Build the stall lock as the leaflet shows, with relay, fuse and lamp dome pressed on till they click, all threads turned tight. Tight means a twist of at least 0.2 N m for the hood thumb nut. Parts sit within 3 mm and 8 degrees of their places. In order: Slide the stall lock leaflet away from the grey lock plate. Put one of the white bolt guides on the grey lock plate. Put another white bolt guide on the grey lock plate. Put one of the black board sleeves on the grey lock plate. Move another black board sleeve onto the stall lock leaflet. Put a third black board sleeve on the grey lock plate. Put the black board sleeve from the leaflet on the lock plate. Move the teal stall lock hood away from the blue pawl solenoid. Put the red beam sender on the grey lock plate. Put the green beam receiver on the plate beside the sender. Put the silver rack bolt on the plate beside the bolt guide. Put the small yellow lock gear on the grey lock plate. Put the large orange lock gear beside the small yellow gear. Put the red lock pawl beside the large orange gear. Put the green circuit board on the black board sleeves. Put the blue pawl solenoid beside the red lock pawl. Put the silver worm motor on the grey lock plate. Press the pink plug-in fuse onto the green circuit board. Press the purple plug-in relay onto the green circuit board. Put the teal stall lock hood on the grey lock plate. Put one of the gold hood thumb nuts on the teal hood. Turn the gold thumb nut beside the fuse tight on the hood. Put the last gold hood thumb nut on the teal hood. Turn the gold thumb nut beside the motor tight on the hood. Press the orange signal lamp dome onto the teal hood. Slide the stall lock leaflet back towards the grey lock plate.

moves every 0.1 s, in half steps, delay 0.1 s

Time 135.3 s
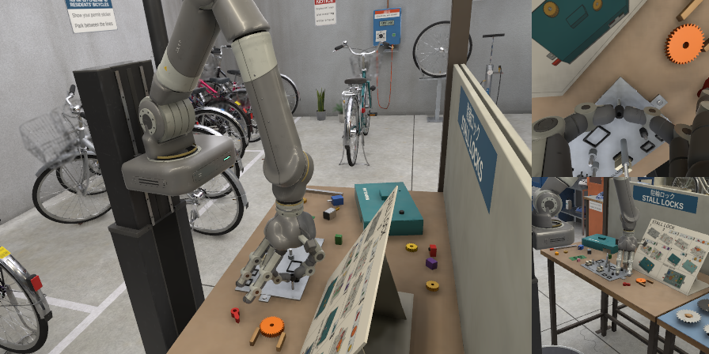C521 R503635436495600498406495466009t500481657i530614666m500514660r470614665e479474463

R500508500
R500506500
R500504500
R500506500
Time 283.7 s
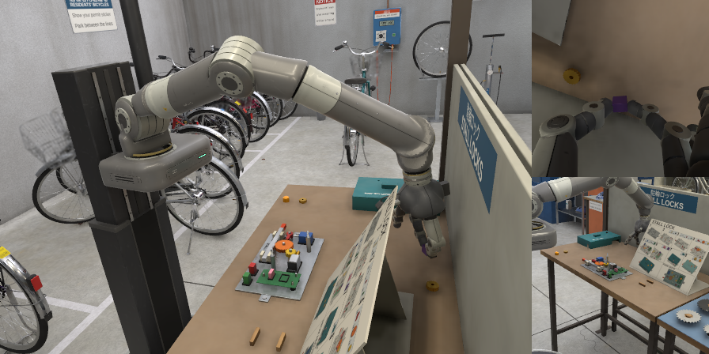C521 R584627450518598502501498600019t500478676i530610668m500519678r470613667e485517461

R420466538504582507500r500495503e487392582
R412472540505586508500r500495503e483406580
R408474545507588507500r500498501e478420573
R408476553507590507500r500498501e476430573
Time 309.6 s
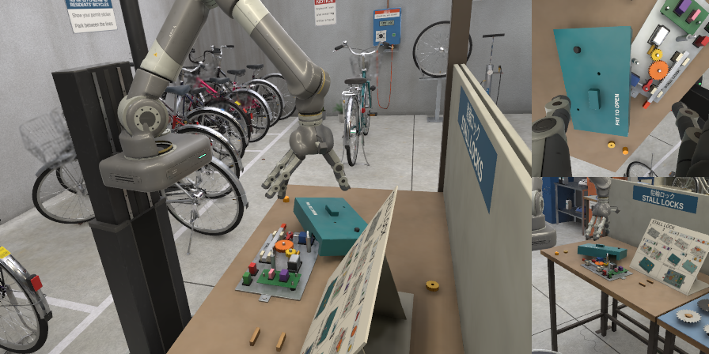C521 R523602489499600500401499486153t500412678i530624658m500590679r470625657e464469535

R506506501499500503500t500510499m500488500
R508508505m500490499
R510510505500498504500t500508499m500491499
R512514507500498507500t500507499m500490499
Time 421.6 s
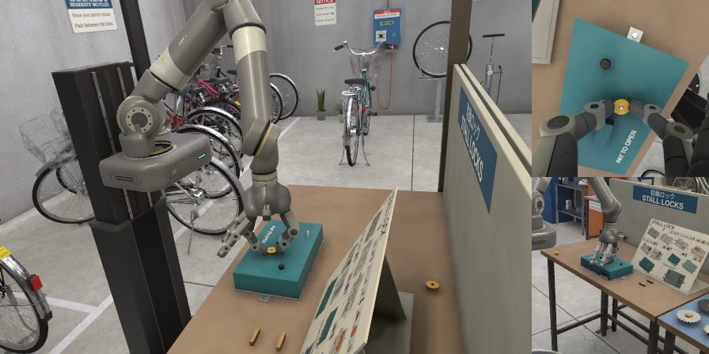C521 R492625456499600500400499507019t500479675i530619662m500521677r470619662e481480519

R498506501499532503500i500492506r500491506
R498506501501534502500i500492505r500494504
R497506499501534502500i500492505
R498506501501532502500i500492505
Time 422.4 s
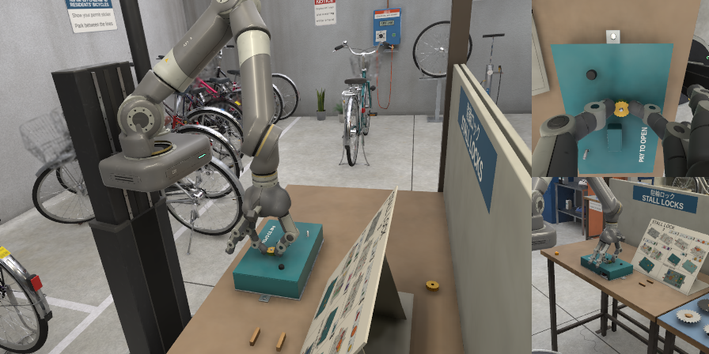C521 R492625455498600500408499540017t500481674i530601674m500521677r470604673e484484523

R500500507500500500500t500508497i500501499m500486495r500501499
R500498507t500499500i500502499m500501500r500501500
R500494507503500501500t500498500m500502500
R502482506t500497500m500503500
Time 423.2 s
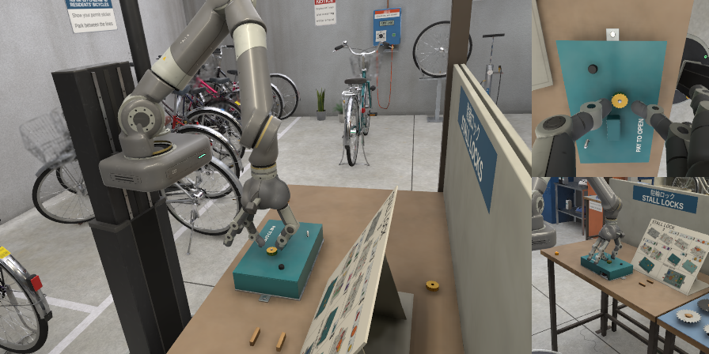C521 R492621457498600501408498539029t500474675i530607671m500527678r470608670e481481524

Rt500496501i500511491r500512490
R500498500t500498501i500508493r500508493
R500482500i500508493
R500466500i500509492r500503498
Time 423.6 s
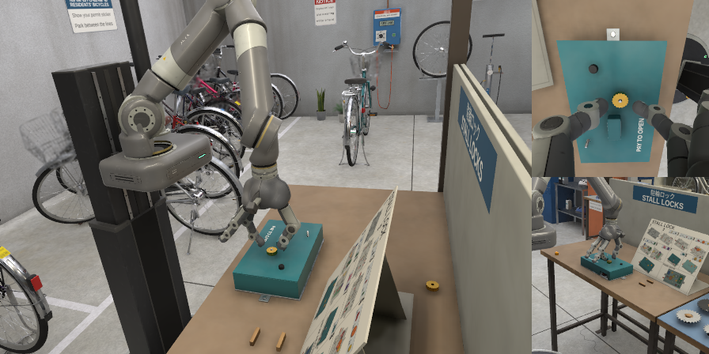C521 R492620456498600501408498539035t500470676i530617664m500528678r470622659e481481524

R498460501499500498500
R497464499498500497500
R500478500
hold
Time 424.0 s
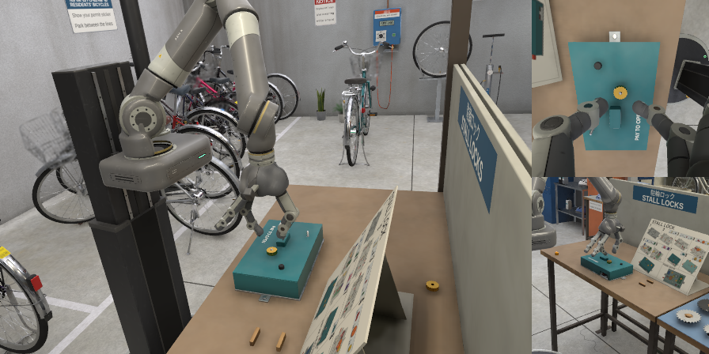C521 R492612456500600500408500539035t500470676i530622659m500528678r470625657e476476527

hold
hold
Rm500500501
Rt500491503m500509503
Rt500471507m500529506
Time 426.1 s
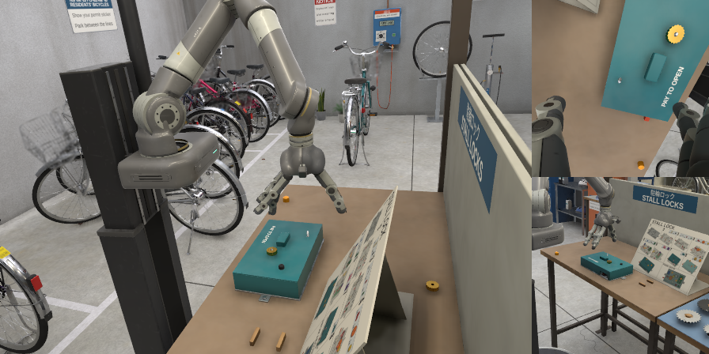C521 R518612482500600500401500511153t500407676i530623659m500590678r470625657e481476544

R499500498 B509500530
R499500496 B504500513
hold
hold
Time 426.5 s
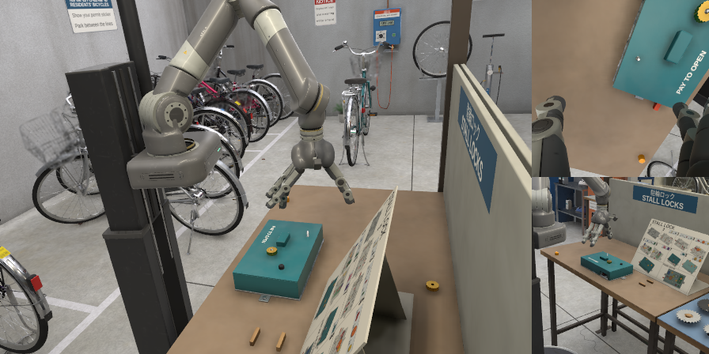C521 R524612490500600500400500504153t500407676i530623659m500590678r470625657e483476550

R500500498
hold
hold
hold
R500472500t500508500i500502498m500493500
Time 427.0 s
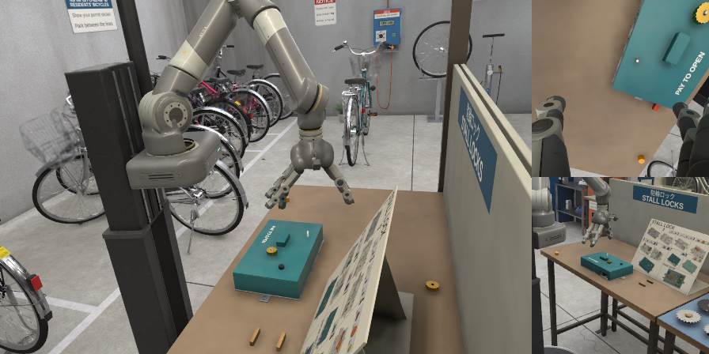C521 R523612489500600500400500504153t500407676i530623659m500590678r470625657e483476550

R500446500500494500500t500512500m500488500
R500438498500466500500t500512500m500489500
R503446495500434502500t500510499m500489499
R507468494502414502500t500508500m500489500
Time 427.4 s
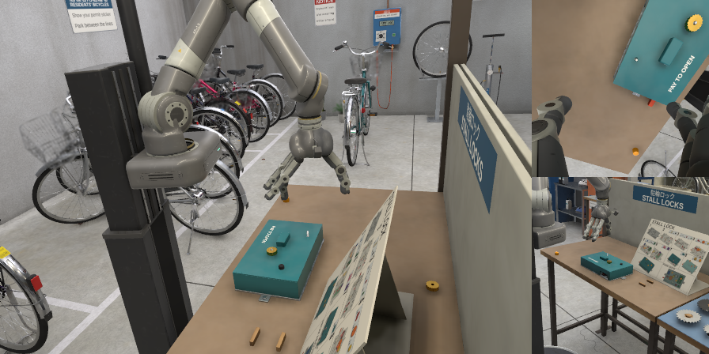C521 R523603489500600500400500493138t500418676i530622660m500579679r470625657e476470549

R507490494502406502500t500507500m500489500
R505502495500402502500t500507500m500488500
R505506495500402502500t500507500m500489500
R505510495500402502500t500507500m500489500
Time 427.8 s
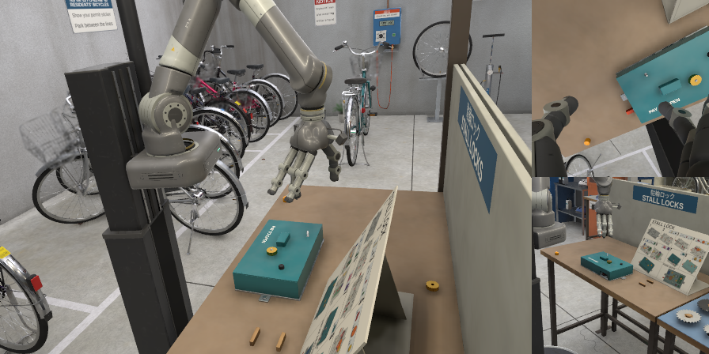C521 R524599488499600500429499430117t500426676i530622660m500566678r470625657e471464537

R505514495500402502500t500508500m500488500
R505516495500402502500t500508500m500488500
R505518495500404502500t500509499m500488496
R505520495498404500500t500509499m500488490
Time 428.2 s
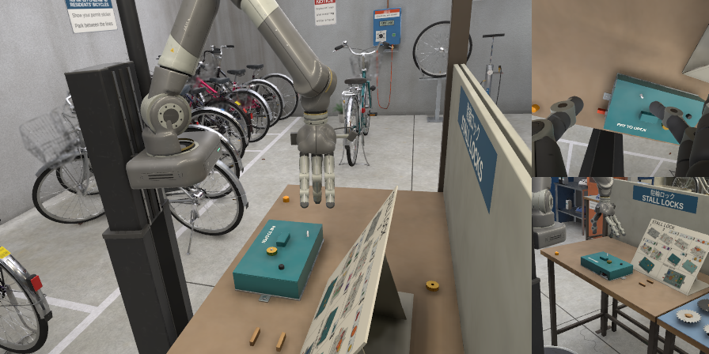C521 R526602487497600499497499400095t500434676i530622660m500552678r470625657e471462529

R503522495498402500500t500510499m500488484
R503524495500402500500t500510500m500488486
R503526495500404500500t500510500m500489491
R503528495498402500500t500512493m500496497
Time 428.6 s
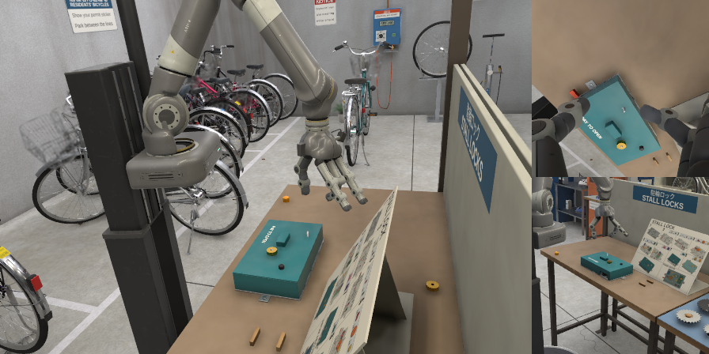C521 R527607486498600496566498425068t500444676i530622660m500535663r470625657e473462522

R503530495498402500500t500512488m500496499
R505534495498404500500t500512485
R505536493500402498500t500512488
R505536493500402498500t500510492
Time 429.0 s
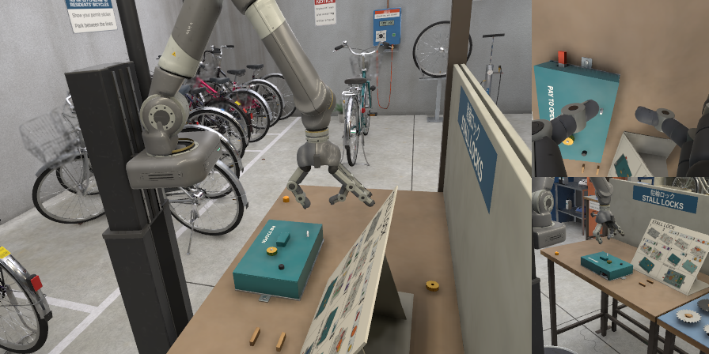C521 R528614485501600494600498491047t500460666i530622660m500529660r470625657e476464515

R505538493500402498500t500505500m500496499
R514542491500402498500t500503503i500500499m500485494r500497502
R530542485500406498500t500497501i500503497m500500501r500500499
R560536475500414498500t500502498m500504501r500501499
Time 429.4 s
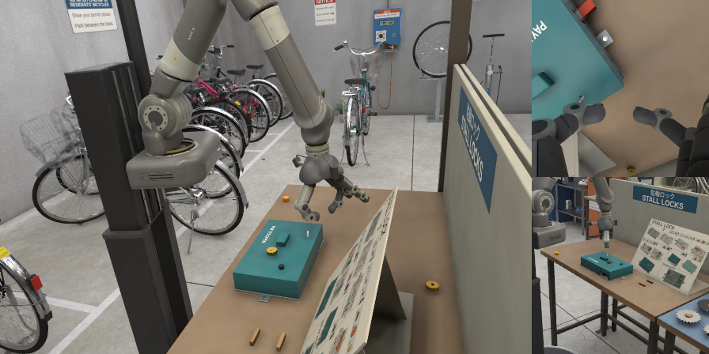C521 R529621484505600496584498555036t500468659i530621660m500527660r470625657e480467502

R587530467502430498500i500505496m500508503e543550442
R604518461502458498500i500505496e546552455
R610508458500482498500i500505496
R611502454500494498500i500502498
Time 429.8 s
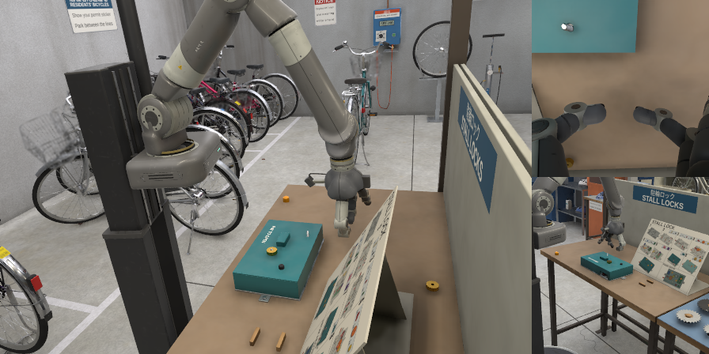C521 R544629478507600500539497592035t500469658i530622660m500527660r470625656e489478490

R607500448
R603500439
R593500429
R577500414
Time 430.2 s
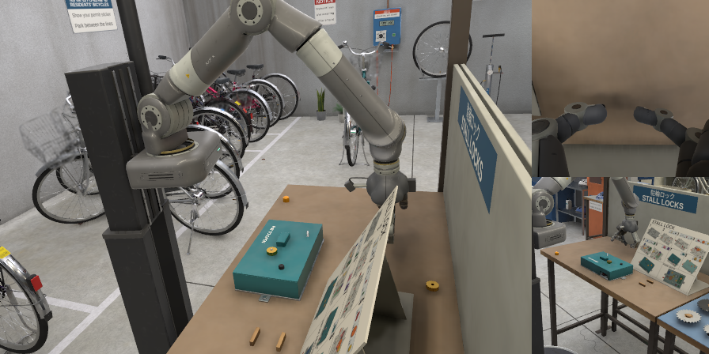C521 R571629465507600501534497594035t500470657i530624657m500528660r470625657e499491484

R556498400
R520498395
R488500396
R474508409
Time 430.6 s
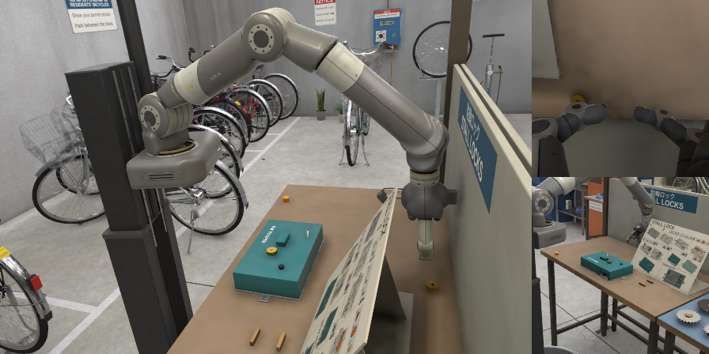C521 R583629445507600501534497594035t500470657i530624657m500528660r470625657e503504474

R480518427
R497534456
R508540482
R508526498
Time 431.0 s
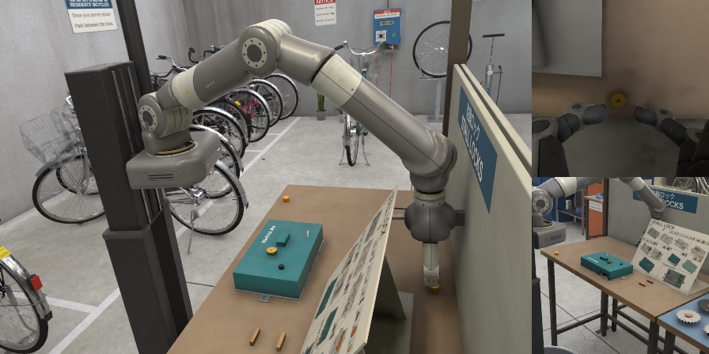C521 R580633429508600501534496594035t500470657i530624657m500528660r470625657e501510466

hold
R500498500
hold
R502502500
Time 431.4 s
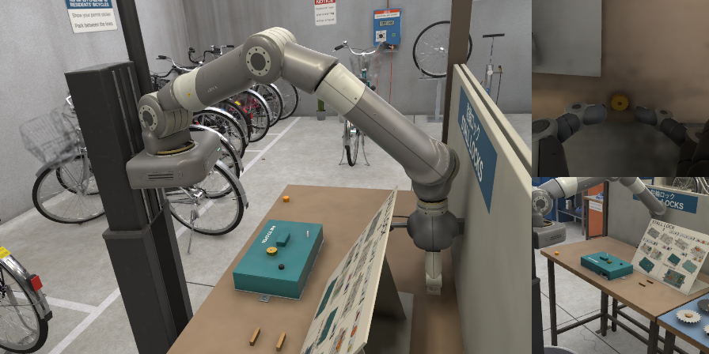C521 R581637428508600501534496594035t500470657i530624657m500528660r470625657e502513465

R502510500
R502518502
R502524502
R500522500
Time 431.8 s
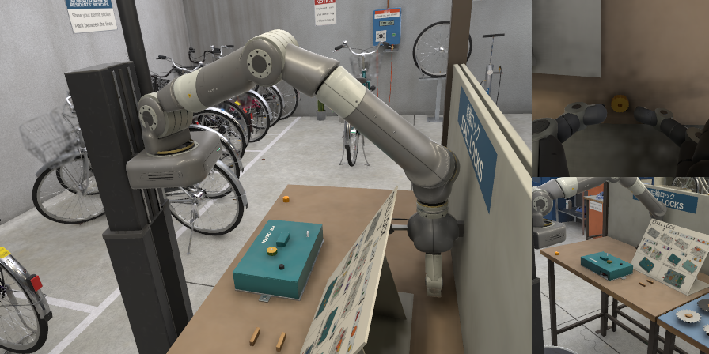C521 R581639428508600501534497594035t500470657i530624657m500528660r470625657e503514465

R498520500498500500500
R498518500
R500510500500500500500
hold
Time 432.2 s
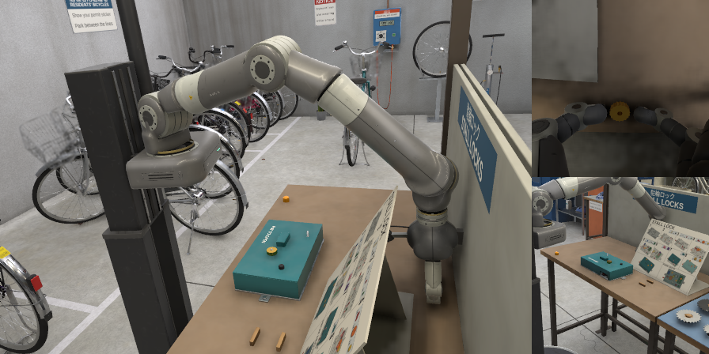C521 R581643428507600500534497594035t500470657i530624657m500528660r470625657e504517465

R500502500t500499501
hold
hold
R500504500
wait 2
R502504500
Rt500498502
hold
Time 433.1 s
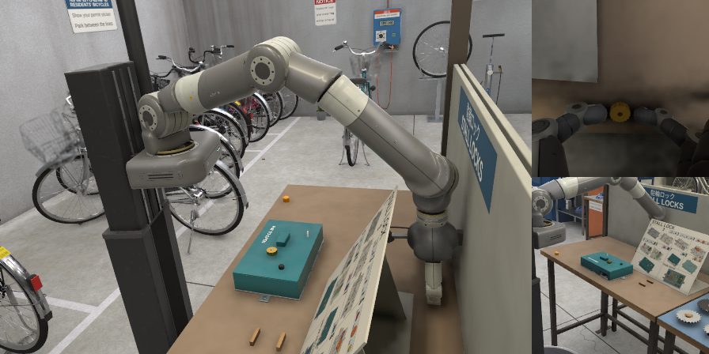C521 R581643428508600500535497594035t500470657i530624657m500528660r470625657e504518465

hold
Rt500504501m500495500
hold
Rm500495500
Rt500503500m500495500
Rt500503500m500495500
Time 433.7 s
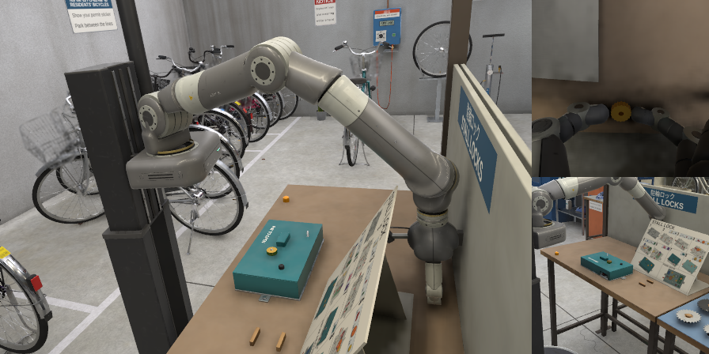C521 R581643428508600500535498594027t500473658i530624657m500524660r470625657e504518465

R501504504m500495500
Rt500499500m500499500
Rt500500499i500498502m500497499r500497502
Rt500501499i500493506m500496498r500493506
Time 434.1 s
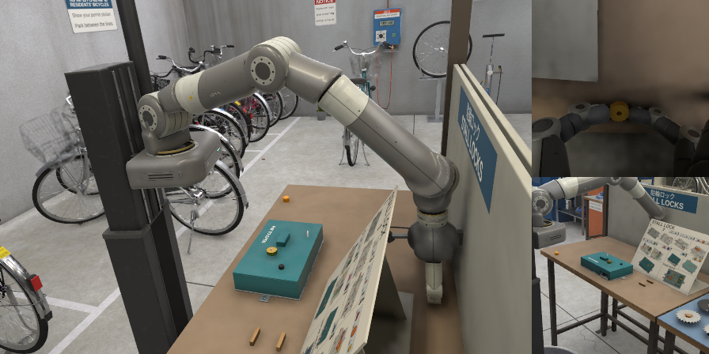C521 R581643428508600500534498594023t500474657i530624657m500520660r470625657e504518465

Rr500493506
R500502500t500503500i500492506m500496499r500492506
Ri500492506r500492506
Ri500492506r500492506
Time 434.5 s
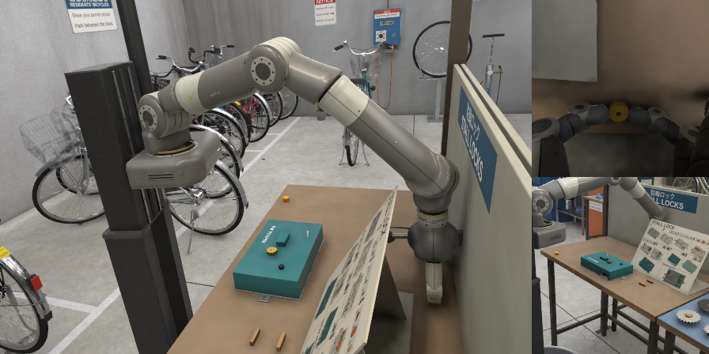C521 R581644428508600500534497594022t500474657i530619662m500519660r470618663e504518465

Rt500503500i500492506m500495498r500492505
Ri500492506r500492505
hold
Rt500503499i500492505r500492505
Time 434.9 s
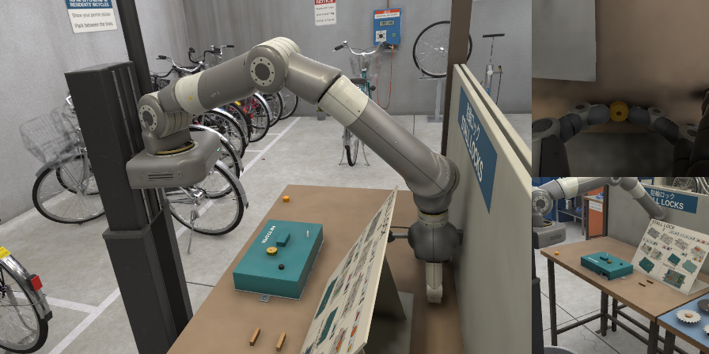C521 R581643429508600501534496594022t500474657i530616665m500519660r470610668e504518465

R500502498
R500500498
R497500497t500504499i500492505
R498498498i500492505
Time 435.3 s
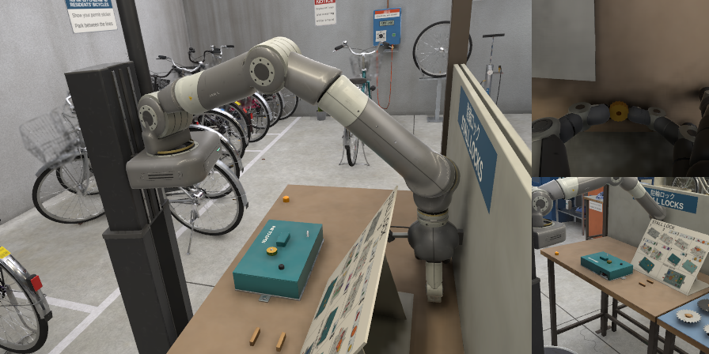C521 R582643429508600502534495594022t500474658i530612667m500519660r470606671e504518464

R500494500
R500490502t500503499i500492505
R499488504i500492504r500497501
R499486504
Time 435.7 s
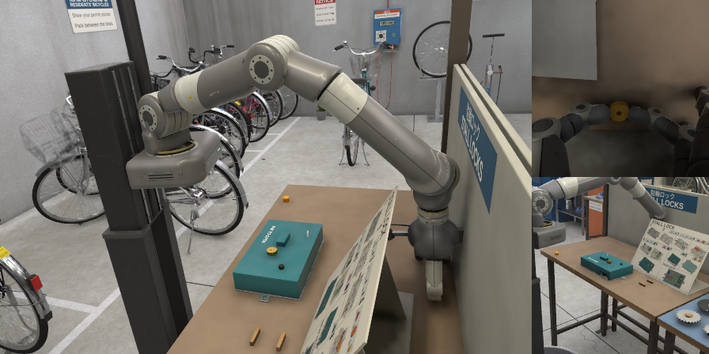C521 R581642429508600501534496594021t500475658i530607670m500519660r470603673e503516465

R499484504
R501486504
R500490502
R498494502
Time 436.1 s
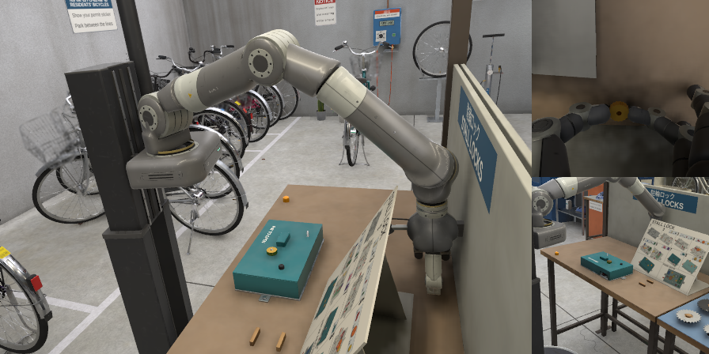C521 R581639430508600500534497594021t500475658i530600673m500519660r470600673e503514466

hold
hold
hold
R501498506
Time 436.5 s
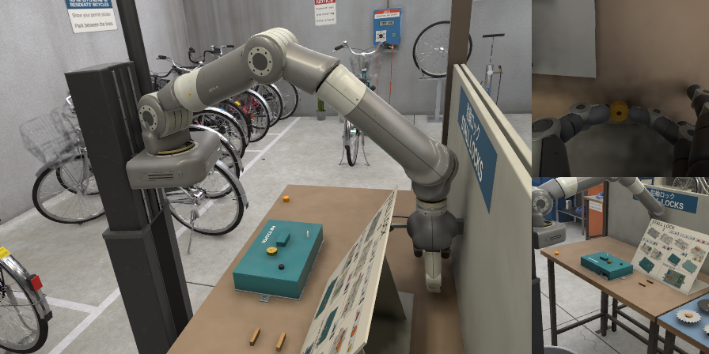C521 R581638430508600500534497594021t500475658i530600673m500519660r470600673e503513466

R501494514
R502490526
R501486534
R496482546
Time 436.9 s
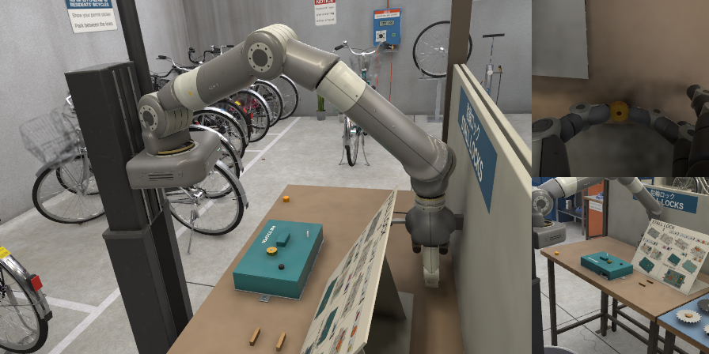C521 R581637433508600500534497594021t500475658i530600673m500519660r470600673e503511468

R489478554
R479474562
R467474564500500502500e486444538
R456474561e481442537
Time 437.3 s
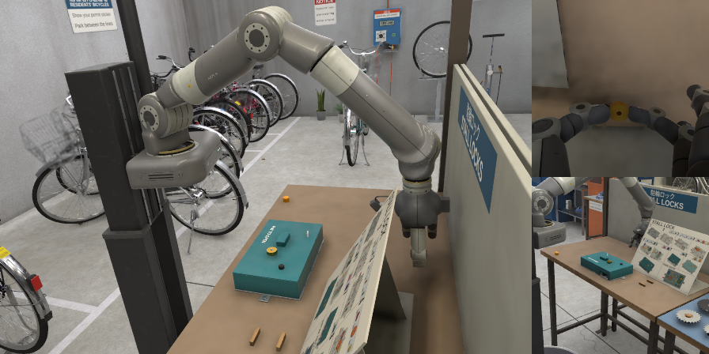C521 R578632446508600500534497594021t500475658i530600673m500519660r470600673e501502473

R446474555
R439476548502500502500
R434478543
R430480538
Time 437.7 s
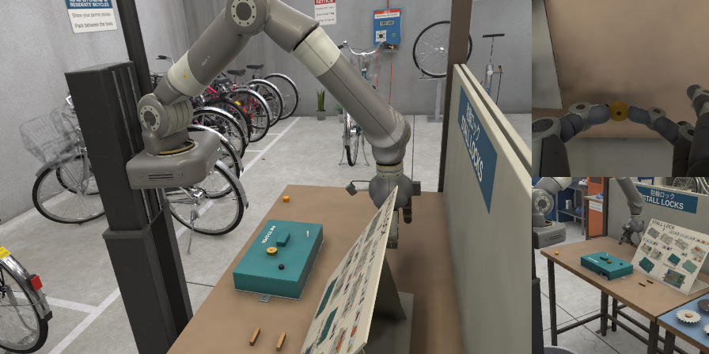C521 R565626458507600500534497594021t500475658i530600673m500519660r470600673e496489480

R428482534
R425484531501500504500
R424488527
R424490525
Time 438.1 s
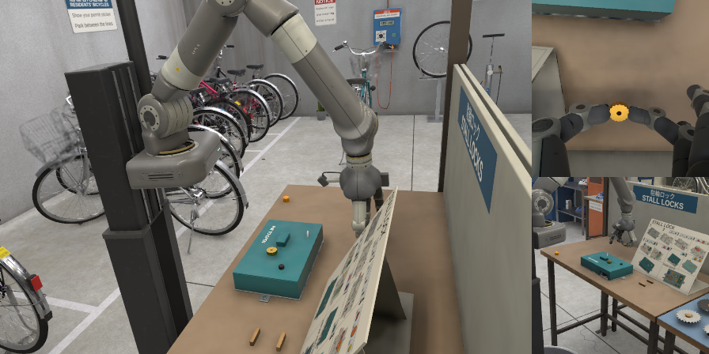C521 R549622465506600501534497594021t500475658i530600673m500519660r470600673e487478484

R424492525
R423494523
R423496521
R430500519
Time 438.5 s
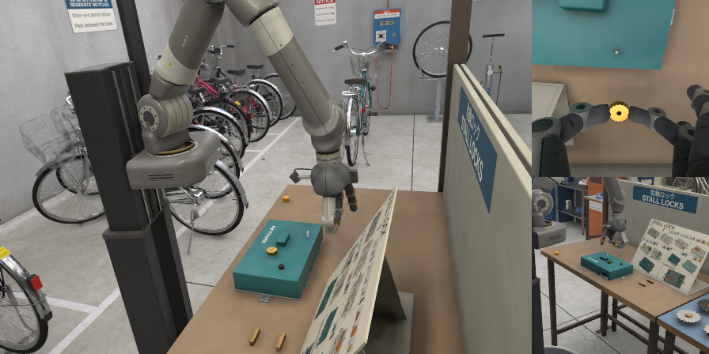C521 R532621470506600501534497594021t500475658i530600673m500519660r470600673e478470487

R438504517503498503500
R450508513
R461512510500500502500
R475514507
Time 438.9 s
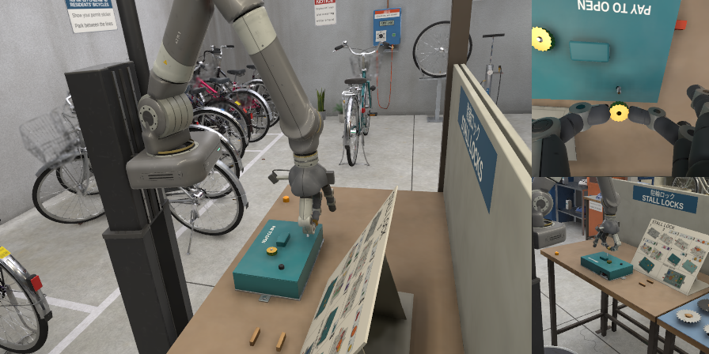C521 R519622474505600502534497594021t500475658i530600673m500519660r470600673e472466487

R487512505
R495506503
hold
hold
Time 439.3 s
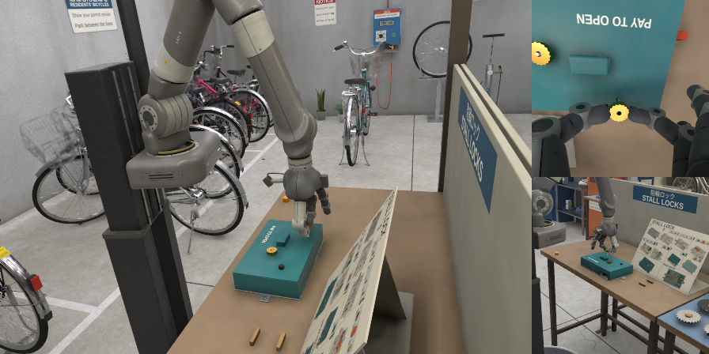C521 R517624475505600501534497594021t500475658i530600673m500519660r470600673e472466487

R500504500
R500510500500500502500
R500508500
R500504500
R498504498
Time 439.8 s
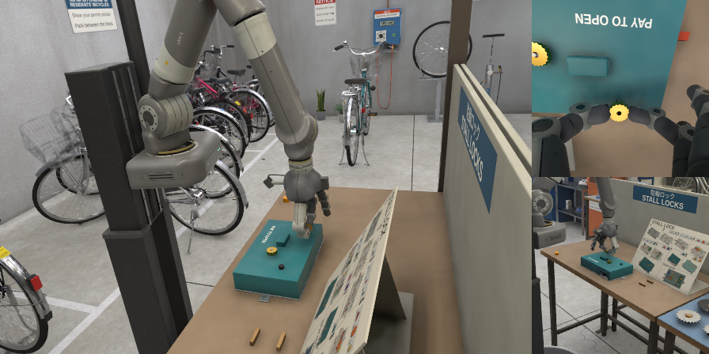C521 R517626475504600502534497594021t500475658i530600673m500519660r470600673e474467487

R498508498
R500510500
R500512500
R500510500
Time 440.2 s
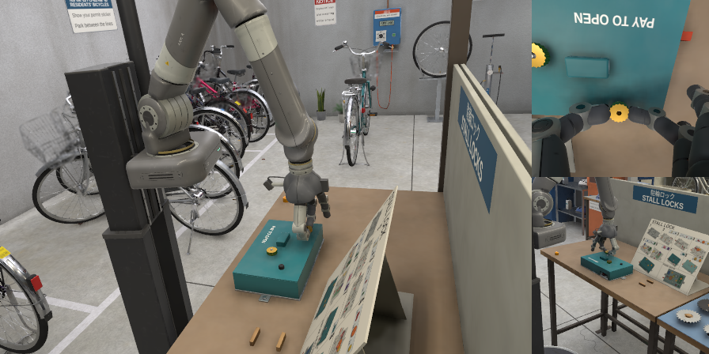C521 R516627474504600502534497594021t500475658i530600673m500519660r470600673e475468486

R500508500
hold
hold
hold
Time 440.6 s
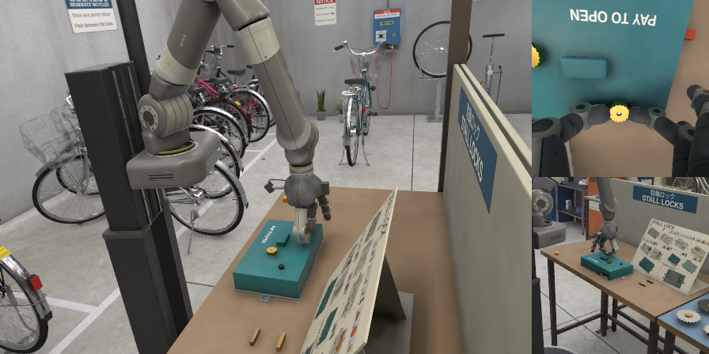C521 R517629475504600502534497594021t500475658i530600673m500520660r470600673e476469486

Rm500496499
Rt500501500m500499500
Rt500499500m500501500
R498500500t500498500m500502500
Rt500496500m500503500
Rt500495500m500504499
Rt500495500i500512493m500506499r500512493
Rt500498500i500515491r500518489
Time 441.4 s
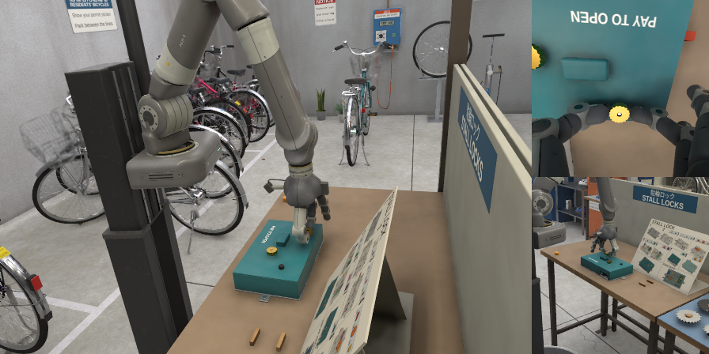C521 R516629475504600502534497594028t500472658i530600673m500523661r470600673e476469486

Ri500515490r500519488
Ri500512492r500513490
Ri500509493r500507494
R500498500i500507494r500504496
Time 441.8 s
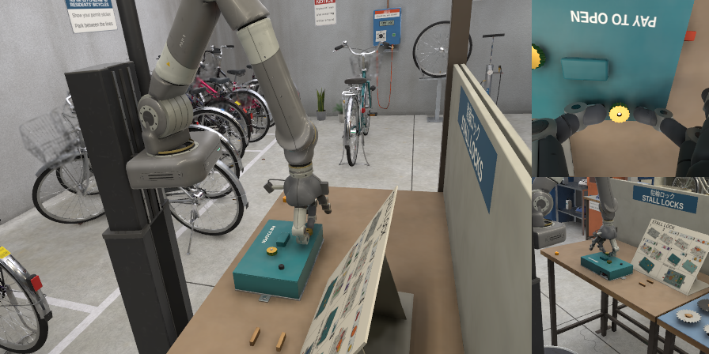C521 R516629475504600502534497594035t500470657i530617663m500528660r470620661e476469486

R500494500r500503498
R500482500i500505496
R500470500500496500500i500505496r500501499
R498462498499478504500
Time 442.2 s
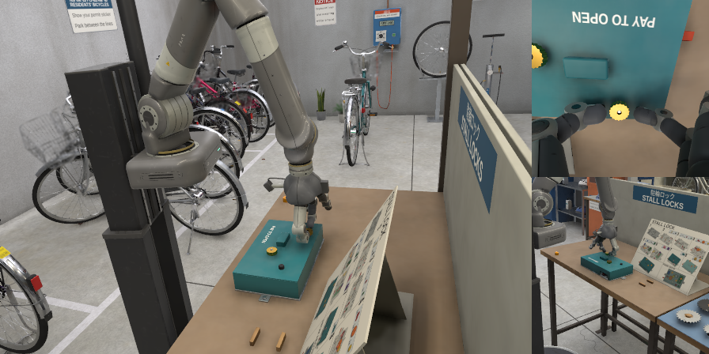C521 R516627474504600502534497594035t500470658i530619662m500528660r470625657e475468486

R498462498499456506500i500503497e476484511
R500468498499442506500
R500476498500442502500
R502486500500464500500
